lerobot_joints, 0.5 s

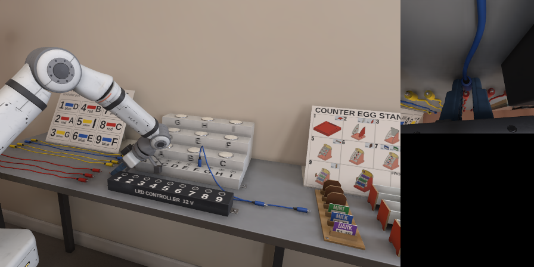R joints -45 40 93 39 81 39, 315 445 15, -73 16 -67, -22 -98 0, 11. Torso joints 314. Base. Camera 584 -418 427, 4 96 -29, 100 -3 3
{"j1.pos": -44.5, "j2.pos": 39.9, "j3.pos": 92.6, "j4.pos": 39.1, "j5.pos": 81.2, "j6.pos": 38.7, "grip.pos": 10, "t1.pos": 313.7, "forward.pos": 0.0, "left.pos": 0.0, "turn_left.pos": 0.0}

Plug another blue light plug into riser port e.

{"j1.pos": -44.5, "j2.pos": 36.7, "j3.pos": 91.8, "j4.pos": 37.6, "j5.pos": 82.9, "j6.pos": 39.0, "grip.pos": 0, "t1.pos": 313.7, "forward.pos": 0.0, "left.pos": 0.0, "turn_left.pos": 0.0}
